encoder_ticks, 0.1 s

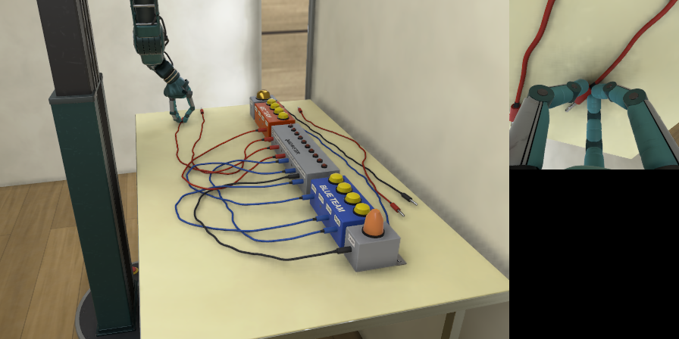R joints -89 17 54 -41 -78 -76, 157 369 796, 1 0 -100, -100 6 -1, 3, tips 0 -17 152, 5 3 150, -7 4 149. Torso joints 823. Base. Camera 123 -1321 1417, 17 88 -45, 98 -19 -1
1033,2247,2663,1576,1164,1188,3,0,-17,152,5,3,150,-7,4,149,823,0,0,2048

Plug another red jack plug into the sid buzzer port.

1034,2242,2681,1579,1152,1181,27,0,13,133,-24,-14,122,21,-12,123,823,0,0,2048
